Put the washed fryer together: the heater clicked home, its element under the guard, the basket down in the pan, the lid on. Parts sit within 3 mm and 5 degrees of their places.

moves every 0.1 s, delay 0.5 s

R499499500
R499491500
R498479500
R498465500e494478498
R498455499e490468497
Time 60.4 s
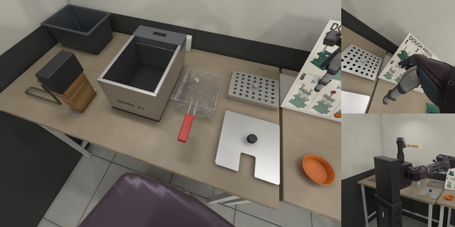C558 R599578326500600500559500581081t513490603i518589604m503590605r489590602l476588586e605531241 E536559

R498457499e488467497
R498465499e490476498
R499479500e494487499
hold
R499498500
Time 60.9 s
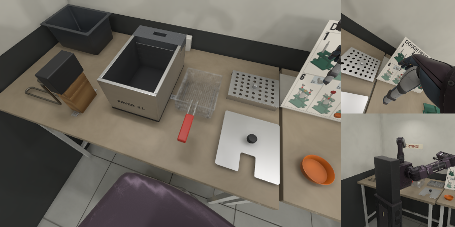C558 R599569326500600500559500581081t513490603i518589604m503590605r489590602l476588586e604527241 E536559

hold
hold
hold
hold
R498499500
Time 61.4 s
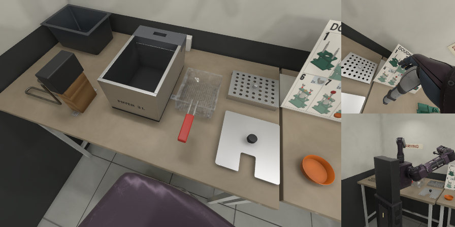C558 R599556325500600500559500581081t513490603i518589604m503590605r489590602l476588586e600517240 E536559

R497499500
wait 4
R499496500e500496500
R498489500e500489500
R498481500e500481500
R498475499e500477499
R499470499e499475499
R499473500e499477500
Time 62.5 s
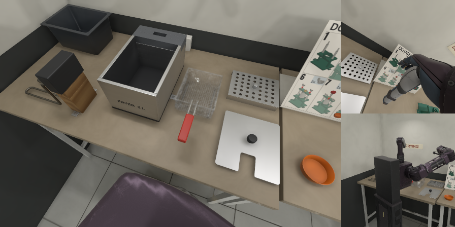C558 R598556326500600500559500581081t513490603i518589604m503590605r489590602l476588586e600517240 E536559

R498475500e500478500
R498478500e500479500
R499479500e500479500
R499479500e500479500
R498478500e501479500
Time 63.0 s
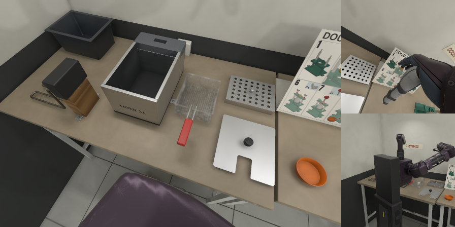C558 R598555325500600500559500581081t513490603i518589604m503590605r489590602l476588586e599516240 E536559

R498477500e501478500
R498477500e500477500
R498478500e500478499
R498478500e500479499
R499481500e501480499
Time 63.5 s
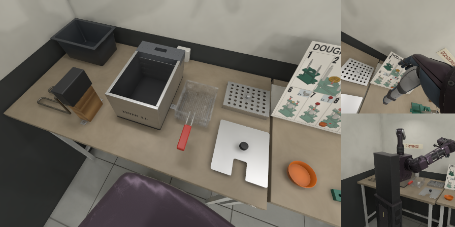C558 R599554326500600500559500581081t513490603i518589604m503590605r489590602l476588586e599516240 E536559

R499487499e502483499
hold
R498499500
hold
R498498500
